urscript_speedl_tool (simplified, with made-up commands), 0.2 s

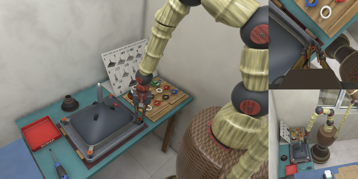R 68 767 698, 0 100 0, 100 0 -6, 18. Base. Camera 834, 3 63 77, 100 -5 0

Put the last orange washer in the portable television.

speedl(in_tool([0.000, 0.000, 0.004, -0.01, -0.01, -0.01]), a=5)
rq_move(192)
set_base([0.000, 0.000, 0.00])
